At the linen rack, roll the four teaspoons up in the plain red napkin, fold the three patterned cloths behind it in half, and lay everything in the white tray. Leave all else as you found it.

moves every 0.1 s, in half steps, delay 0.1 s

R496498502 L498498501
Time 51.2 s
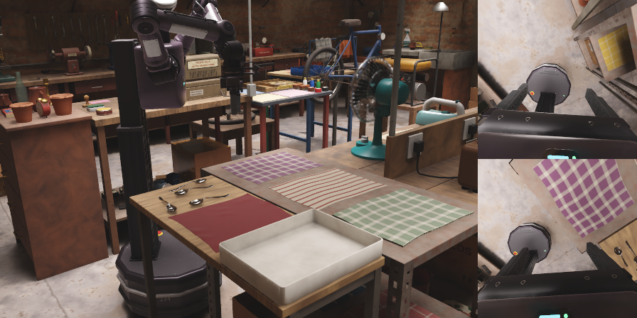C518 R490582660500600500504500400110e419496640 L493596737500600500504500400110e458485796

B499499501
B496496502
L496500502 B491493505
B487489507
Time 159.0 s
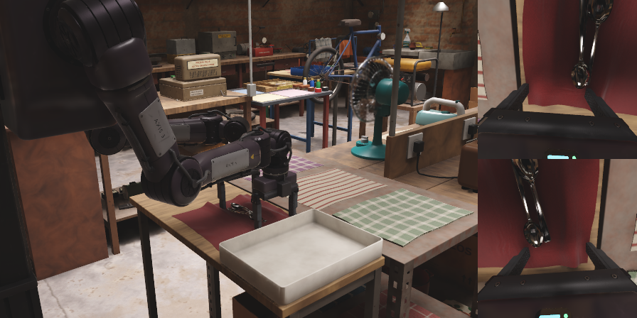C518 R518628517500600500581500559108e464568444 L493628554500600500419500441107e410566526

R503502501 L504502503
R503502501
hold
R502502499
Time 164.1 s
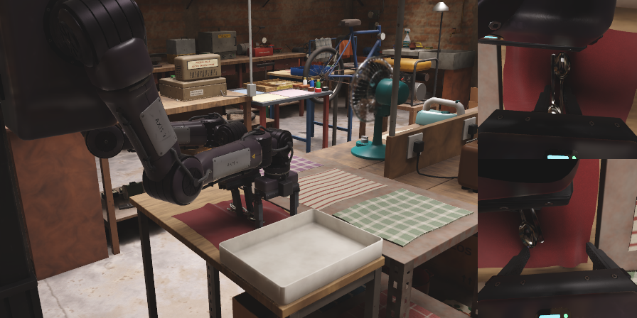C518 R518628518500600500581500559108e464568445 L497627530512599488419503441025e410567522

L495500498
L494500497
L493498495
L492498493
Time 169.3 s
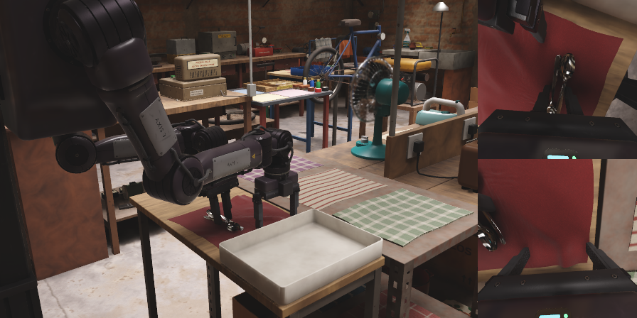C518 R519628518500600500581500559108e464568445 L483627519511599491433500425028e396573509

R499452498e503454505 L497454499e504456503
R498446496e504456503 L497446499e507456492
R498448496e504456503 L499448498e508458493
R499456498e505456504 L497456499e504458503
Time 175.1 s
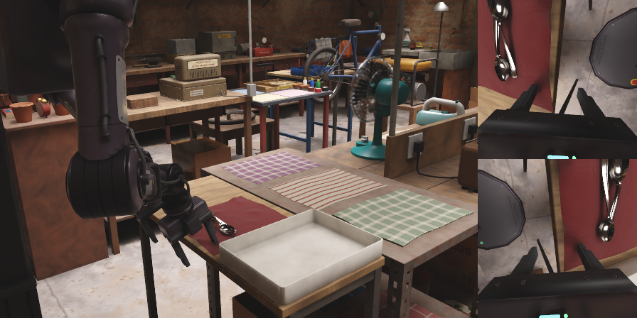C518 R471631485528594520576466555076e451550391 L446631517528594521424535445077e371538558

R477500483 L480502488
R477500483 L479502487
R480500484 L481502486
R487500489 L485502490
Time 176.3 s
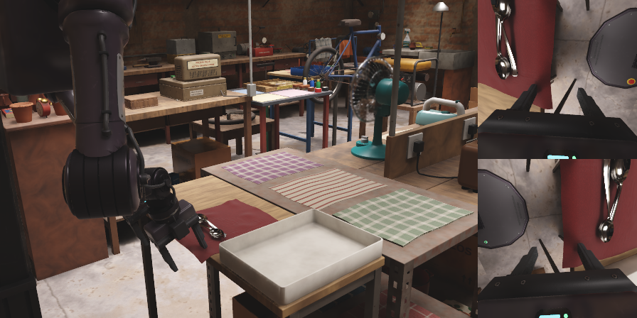C518 R465631481529593521575464555076e451548388 L441631513530593521425536445076e372537559

R501494502509500491494 L503494501508500489500
R503498501509500488500 L502496504510500485494
R505500502511500483494 L504500503512500484488e559496504
R506500503514500481500 L506502503514500483500
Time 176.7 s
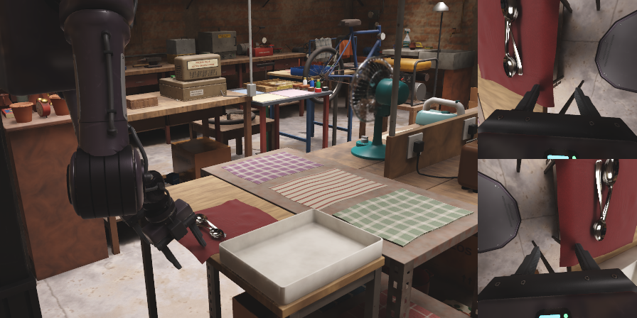C518 R466630482537589527572454552061e452548388 L442631514538588527429547448061e379535562

R507500505516500480495 L507502505516500480495e563510481
R506500503515500478500 L506500506515500478500e551518468
R505500504515500478495 L505498504515500478495e535524460
R505500504513500479500 L506498503515500478500e524530452
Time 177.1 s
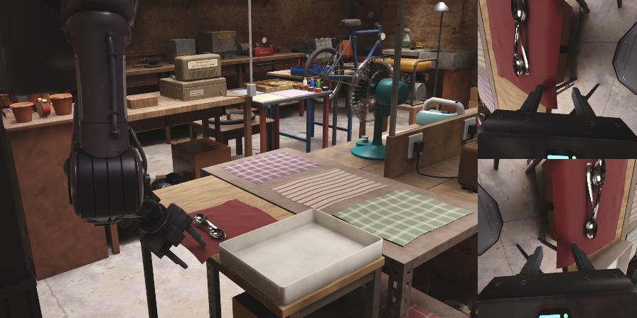C518 R467630483550578537563438546050e451549389 L444631515551578536437563454050e392537558

R505500504513500479495 L506498503515498478495e511534450
R505498504514500481500 L507498505514498481500e498532451
R505498504514500483500 L509498495511500483500e452536454
R504498503514500483495 L504496500513500482495e414538452
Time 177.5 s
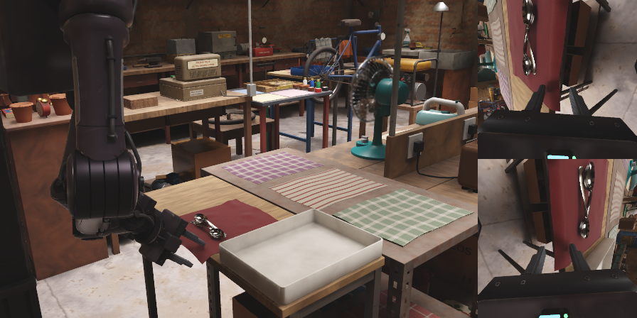C518 R468630484561565545553424538045e449550391 L446631516562565544447576462045e395544548

R504498503513500482500 L499498510514498481500e423530451
R501498502511500483496 L500498509514498483495e444520456
R503498501509500488500 L502496504509500488500e463512466
R503496501505500493492 L501496502505500493493e475508480
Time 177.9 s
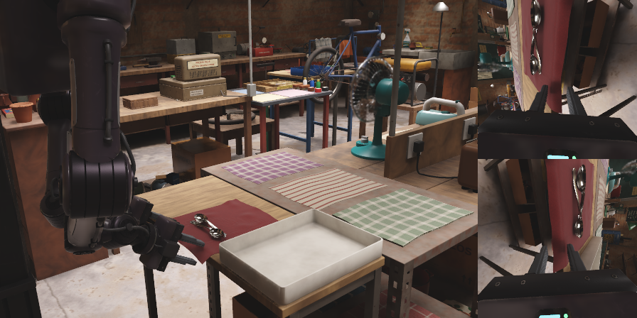C518 R469630485569553550542415531036e446551395 L446631517569553550457585469035e379551537

L500496500503500496500
R500498500500500500493 L497496499502500499493e488502495
R500496500 L499496498e486500496
R499494498500500500493 L499496498499500498492e487500498
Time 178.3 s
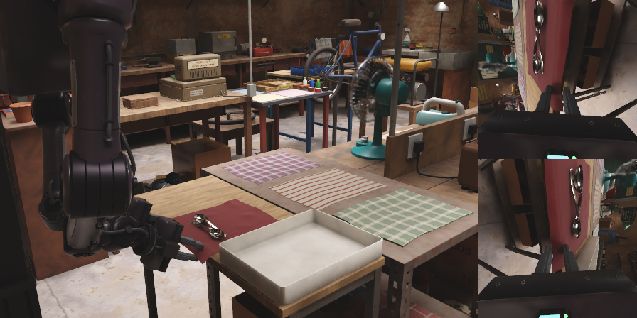C518 R470630485570550551541414530021e446551395 L446630517570550551459587471021e375552535

R499494498 L497494499e488498500
R497494499 L497496499e488498500
hold
L499498498
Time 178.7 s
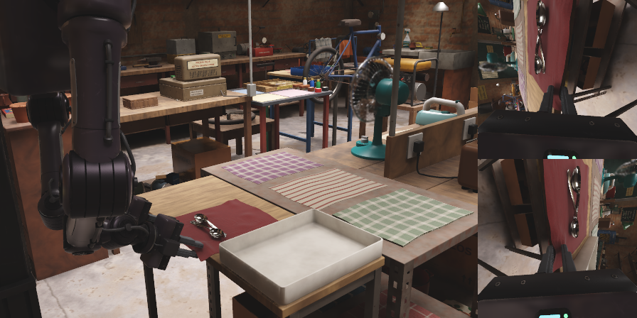C518 R470628485570550551541414530014e446551395 L446629517570550551460587471013e373551534

R499500498
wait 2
R499498498500500500494 L499498498500500500495
R499496498500500500486 L499496498500500500486e490500499
Le485500497
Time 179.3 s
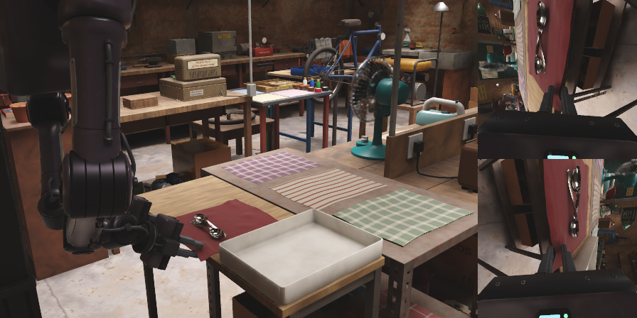C518 R470628485570551551541414530014e446551395 L446629517570550551460587471013e372551534

R497498499 L497496499
R497498499
hold
hold
hold
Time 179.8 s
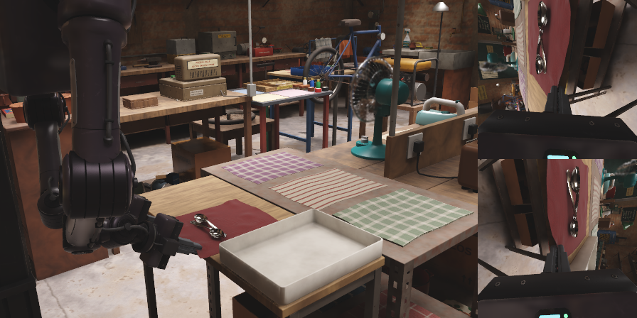C518 R470628485570551551541414530002e446551394 L446628517570550551460587471002e370551534

hold
R500492500497500504500 L500494500498500505500e489496506
R501486502495500507500 L501488502494500510500e481492515
R504486503492500511500 L501486502491500512500e482488521
R505486502491500512500 L504486503491500512500e485488522
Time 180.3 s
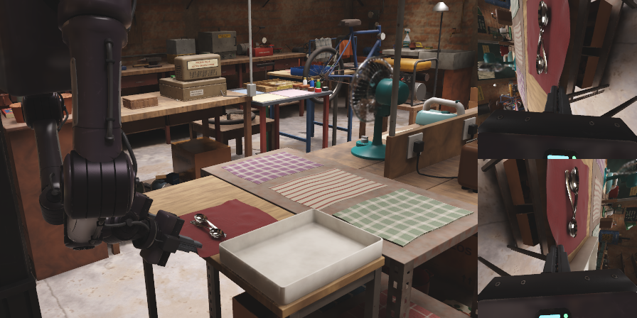C518 R470626485568554550543416532002e447551393 L446627517568553550457585469002e368551535

R505484504492500514500 L506486503491500512500
R504486503492500514500 L505486502491500512500
R505486504490500515500 L506484503490500515500
R506484503488500516500 L506484506488500516500
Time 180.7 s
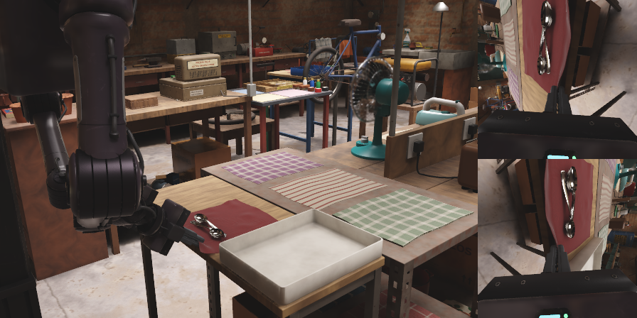C518 R471624486562564546552423537002e450549390 L447624518563563546449578463002e366548540

R507484505486500517500 L507486505487500518500
R510486506487500518500 L509486504486500519500
R510488506486500519500 L510486506486502519500
R510490506486500519500 L508488507486502519500
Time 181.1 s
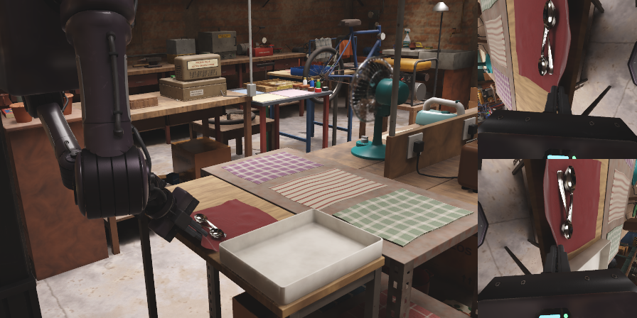C518 R473620487553575539561434544002e454548389 L449621519553575539439566455002e365545546

R509490509487500521500 L510490506486500519500
R509490509487500521500 L511490508486500519500
R509490509484500520500 L511492508484500520500
R511492508484500520500 L513492507484500520500
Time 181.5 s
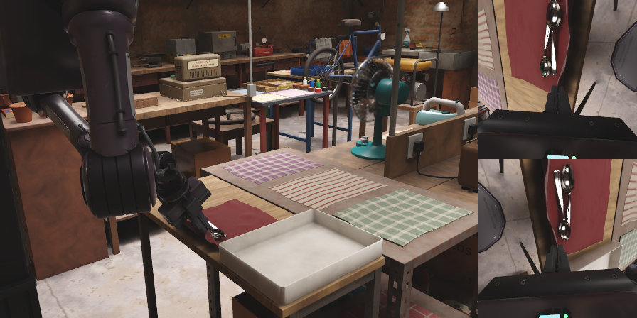C518 R476618489540586530570450551002e456549390 L452619521541586530430551449002e362542550

R511494508487500521500 L513492507485502522500
R511496508487500521500 L514496508485502522500
R512498505484500520500 L513500511486500519500
R513500507484500520500 L513502511486500519500
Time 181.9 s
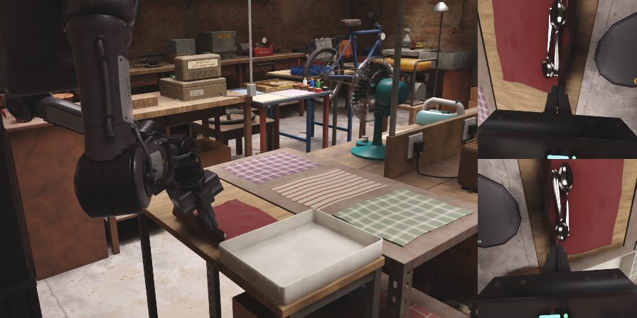C518 R478617491526595519577468556002e452551394 L456617524527595519423533445002e357546538

R512504509487500521500 L514502513487500521500
R512506509486500519500 L514504513487500521500
R512506509487500518500 L516504512487500518500
R514504508487500518500 L514506508487500518500
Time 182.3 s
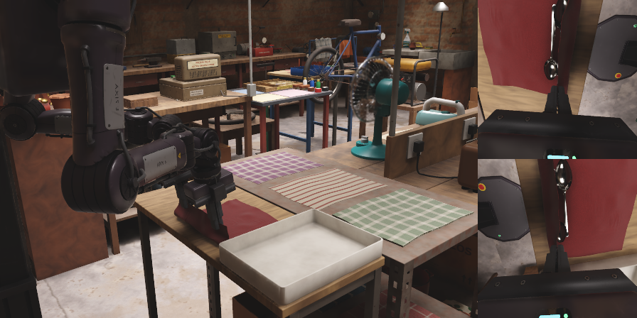C518 R481618493511599507580487559002e444554406 L459618526511599508420514442002e363553518

R511504508486500517500 L514504508489500517500
R511504508488500516500 L511504508489500517500
R508506507490500515500 L511504508488500516500
R508506507490500515500 L510504506490500515500
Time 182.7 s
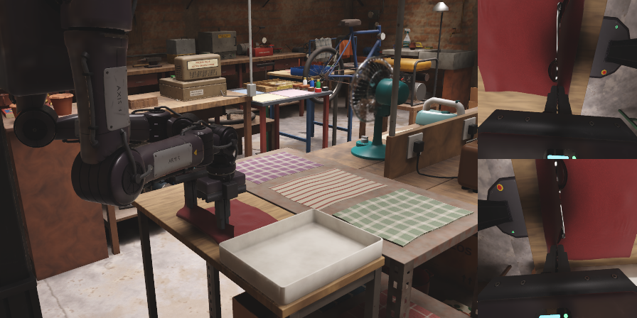C518 R485619495497600498581504559002e444555417 L462620529498600498419497441002e376555509

R510504506490500515500 L508504507492500514500
R508504507490500515500 L508506507490500515500
R508506507489502513500 L508506507490500515500
R507506505491500512500 L507504505492500511500
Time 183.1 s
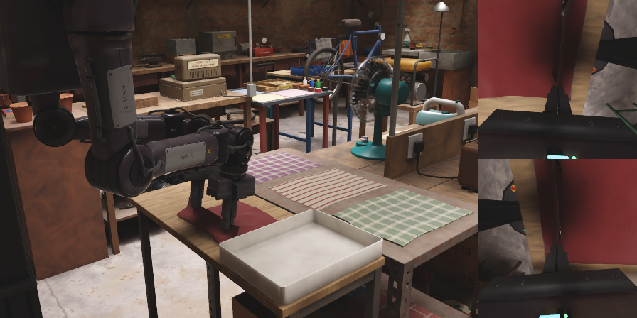C518 R487621497486598490579518558002e446555427 L464621530486599490420483442002e388555508

L503502501497500506500
L499500498
L499496498500500500500
L497498499
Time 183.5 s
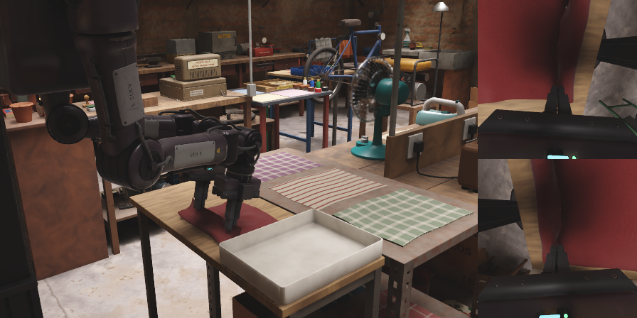C518 R488622498480597486578524557002e448555432 L465622531481597486421476443002e393554508

hold
hold
hold
hold
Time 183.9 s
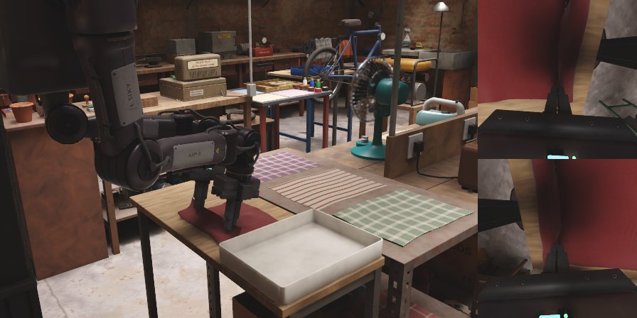C518 R488622498481597486578524557002e448555432 L465622531481597486421476443002e393554509

hold
R501502502498500501500 L501504502498500501500
R506506503 L507508505
R507508505499500503500 L507508505
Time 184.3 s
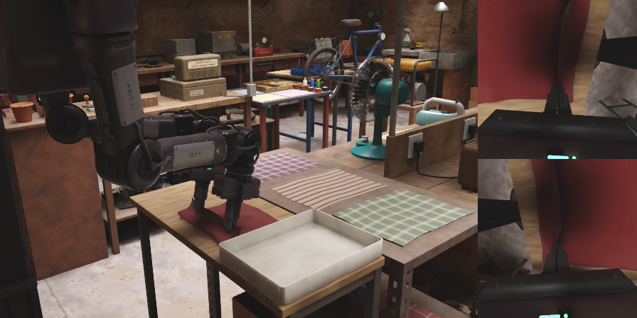C518 R488622498480597485578525557002e449554432 L465623531480597486422476443002e393554509

R505508504 L506506503
R504504503 L504504503499500503500
R503502501500500500510 L501502502499500503510
R500500500500500500506 L500500500500500500506
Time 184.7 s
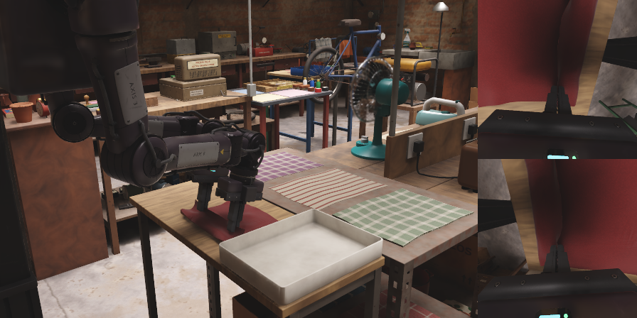C518 R490624499479597485578526557002e450554435 L467624532479597485422474443002e396554511

hold
R499500498
hold
hold
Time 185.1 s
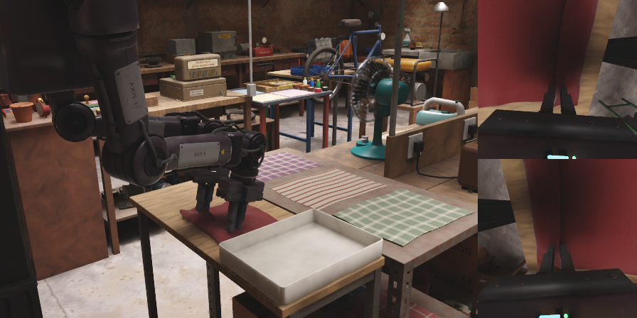C518 R490624499479597485578526557012e450554435 L467625533479597485422474443005e396554511

R499498498500500500507 L499500498500500500507
hold
hold
hold
